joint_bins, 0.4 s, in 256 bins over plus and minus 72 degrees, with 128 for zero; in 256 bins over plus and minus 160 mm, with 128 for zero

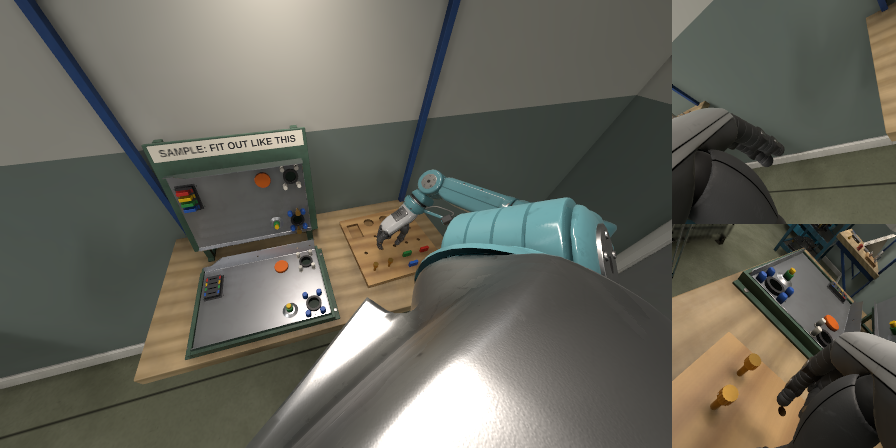R joints -40 56 34 90 103 -71 -86, 243 -511 79, 1 0 -100, 54 84 1, 26, tips 15 18 124, 15 76 125, 6 44 74. L joints 11 65 -5 144 49 -88 49, 362 302 255, 0 0 -100, -100 0 0, 96, tips 15 12 123, 21 -106 124, 4 -106 125. Torso joints 435. Base. Head -50 46. Camera 84 -61 633, 45 -53 -72, -76 -65 0

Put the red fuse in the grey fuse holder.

125 128 140 99 134 110 99 71 128 128 128 128 128 128 128 128 128 128 128 128 128 128 128 128 255 128 128 128 128 128 128 128 128 128 128 128 128 128 128 128
